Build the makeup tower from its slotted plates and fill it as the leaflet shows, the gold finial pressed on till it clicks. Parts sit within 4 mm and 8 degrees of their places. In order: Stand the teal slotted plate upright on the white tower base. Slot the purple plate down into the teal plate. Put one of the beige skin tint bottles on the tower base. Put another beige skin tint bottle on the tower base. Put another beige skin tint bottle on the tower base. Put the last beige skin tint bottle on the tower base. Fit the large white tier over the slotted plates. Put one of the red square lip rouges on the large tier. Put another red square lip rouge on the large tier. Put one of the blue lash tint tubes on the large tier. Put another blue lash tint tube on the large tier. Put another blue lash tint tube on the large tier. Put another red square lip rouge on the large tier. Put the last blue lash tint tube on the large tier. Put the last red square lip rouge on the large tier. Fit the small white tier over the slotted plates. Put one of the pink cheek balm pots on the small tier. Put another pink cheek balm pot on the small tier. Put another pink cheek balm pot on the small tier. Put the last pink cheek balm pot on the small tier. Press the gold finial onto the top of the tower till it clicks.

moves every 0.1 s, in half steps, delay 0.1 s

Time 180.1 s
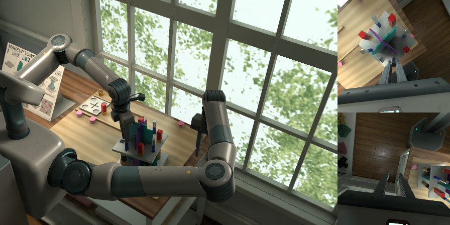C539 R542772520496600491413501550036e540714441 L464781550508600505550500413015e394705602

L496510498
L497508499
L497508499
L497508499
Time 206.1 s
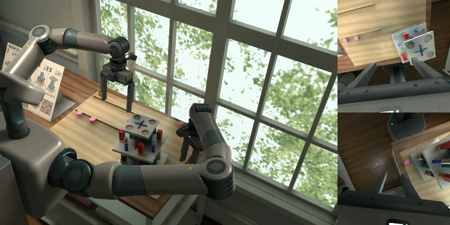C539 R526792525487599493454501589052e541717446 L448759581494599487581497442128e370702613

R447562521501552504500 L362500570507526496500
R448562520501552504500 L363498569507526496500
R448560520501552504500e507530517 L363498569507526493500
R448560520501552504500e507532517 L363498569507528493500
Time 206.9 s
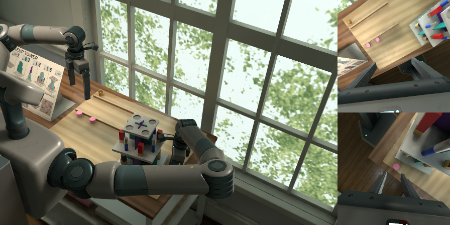C539 R510812532481598501509500600052e543724451 L405759603499600496560497420128e324708622

R466568510 L363498569507526493500
R477556505501512502500 L363500569507526493500
R488534503 L363506569507528493500e360542458
L368516566507528493500e368544453
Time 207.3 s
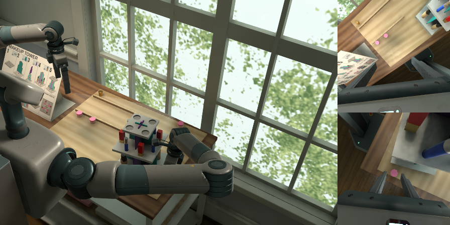C539 R504823534479598504525501597052e543728455 L384759615503600499548498412128e300715619

L383534558507530493500e381546451
L404552547507528493500
L436564530506524494500
L465562516504518495500
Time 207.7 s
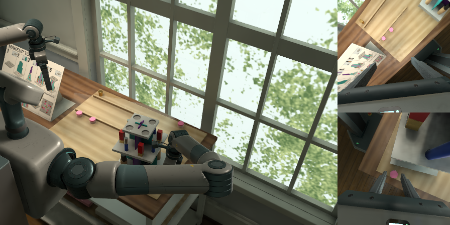C539 R504825535480598505526500597052e543729456 L365764625508600502533499406128e280722611

L487540506
hold
hold
hold
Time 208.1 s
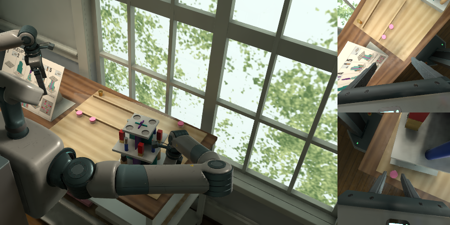C539 R504826535480598505526500597052e543729456 L361772627510599502526500403128e274727608

hold
L499500498
hold
R501500497
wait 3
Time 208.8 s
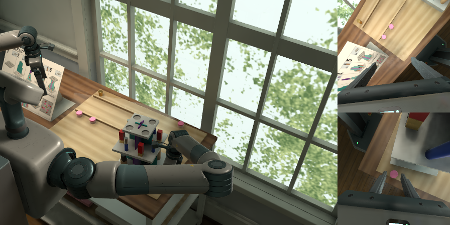C539 R504826535480598505525500597052e543729456 L361772627510599502526500403128e274727608

R500512500
R500526500502502499500
R498536501
R496536501
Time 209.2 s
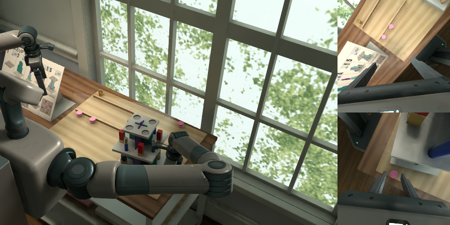C539 R504828535480598505526500597052e544730456 L361772627510599502526500403128e274727608

R496526501
hold
R497504499
hold
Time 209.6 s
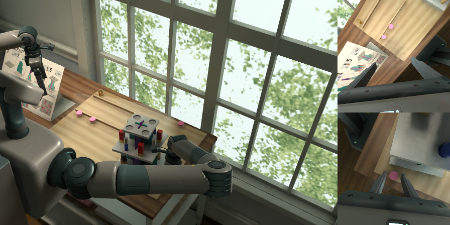C539 R504832535480598506526500596052e544732458 L361772627510599502526500403128e274727608

hold
R499498498500500500472
hold
hold
hold
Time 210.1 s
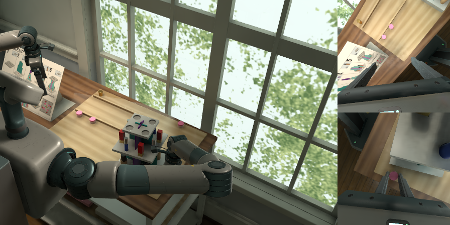C539 R503832535480598506526500596031e544732458 L361772627510599502526500403128e274727608

R499486498
R499464498
R499436498500498500504
R499408498500494500500
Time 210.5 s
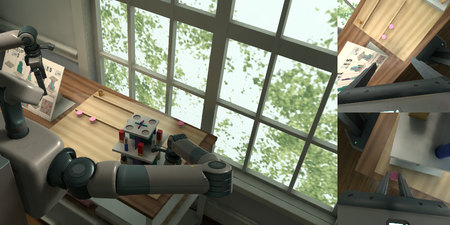C539 R503830535480598506526500596031e544732457 L361772627510599502526500403128e274727608

R499386498499488498500
R501370497499484498500
R501360497500480500500e492448491
R498356497498478501500
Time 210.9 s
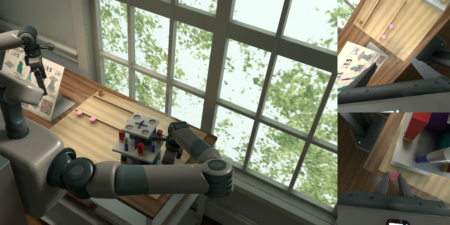C539 R504812535481598505520499598031e543727454 L361772627510599502526500403128e274727608

R498354497498476501500
R496354498498476501500
R496354505500476500500
R492358517500476500500e488440532
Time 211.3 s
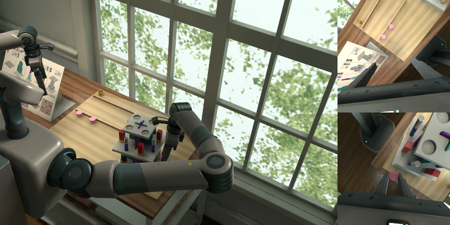C539 R503789535480598502508500600031e542718452 L361772627510599502526500403128e274727608

R482366538500474500500e484430556
R471380562500472500500e480426585
R462402587500472500500e475428610
R454424605500474500500
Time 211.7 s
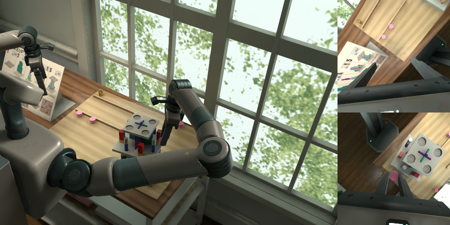C539 R501769541480598499494500600031e540708459 L361772627510599503526500403128e274727608

R452444616500476500500
R450458620500478500500
R453480610500480500500
R463504589503484501500
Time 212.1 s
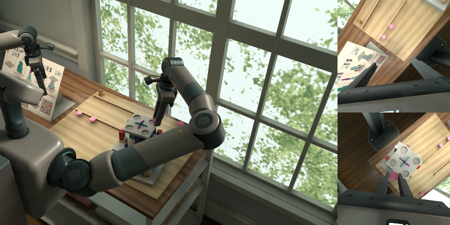C539 R494760559480598495480501598031e534699479 L361772627510599503526500403128e274727608

R475526560503490501500
R487538530503494501500
R495538511
R500532500
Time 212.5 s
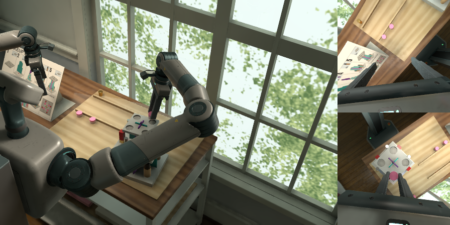C539 R489763570480598494474500597031e531699492 L361772627510599502526500403128e274727608

R501522497
hold
hold
hold
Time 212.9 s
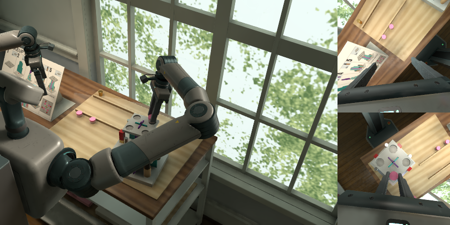C539 R489767570480598495474500597031e531701493 L361772627510599502526500403128e273727608

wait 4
R499500496
hold
hold
R501498497
hold
hold
R501498497
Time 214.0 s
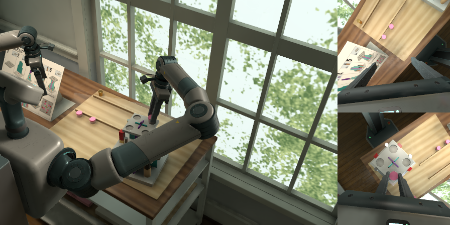C539 R489767570480598495474500597031e532701493 L361772627510599502526500403128e274727608

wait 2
R501500497
R503504498
R506508498
R506512498
R503512498
R501512497
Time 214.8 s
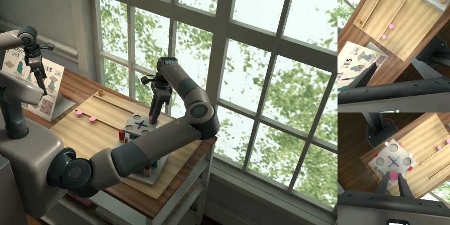C539 R490769570480598495474500597031e532702493 L361772627510599502526500403128e273727608

R501510497
hold
hold
hold
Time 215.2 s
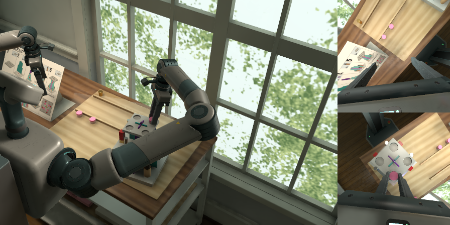C539 R490770570480598495474500597031e532703493 L361772627510599502526500403128e273727608

hold
R499500498500500500521
hold
hold
hold
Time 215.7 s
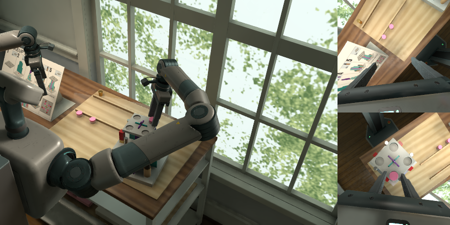C539 R490770570480598495474500597052e532703493 L361772627510599502526500403128e273727608

R501494497
R506474498
R514456507500504500500
R531456532501514502500e487480516
R548472562502526506500
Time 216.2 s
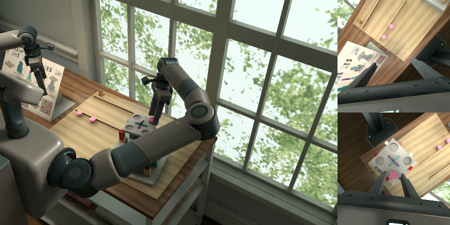C539 R491768570480598495474500597052e532702493 L361772627510599502526500403128e274727608

R561500589501538509500
R571520607502546511500
R573536615503550512500
R576540618503550512500
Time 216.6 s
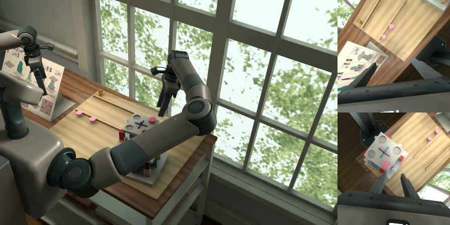C539 R499765582475597498491499600052e530702499 L361772627510599503526500403128e273727608

R574542619503550512500
R576542618504552509500
R576544618504552509500
R574546616504552509500
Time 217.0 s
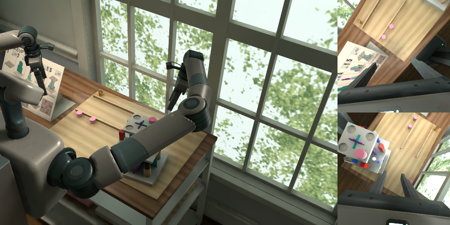C539 R511772601469595507518499598052e526709511 L361772627510599503526500403128e273727608

R570554610505552511500
R562562601507552510500
R552576583507552510500
R541590566508552509500
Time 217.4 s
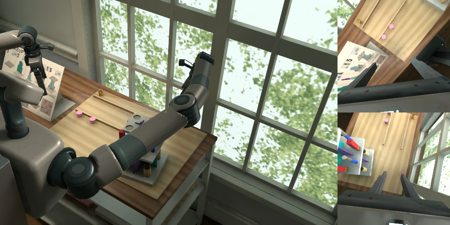C539 R522780619466593517545500589052e519719526 L361772627510599503526500403128e273727608

R532606548508552509500
R524620532508552509500
R515630519510552508500
R507636510510550508500
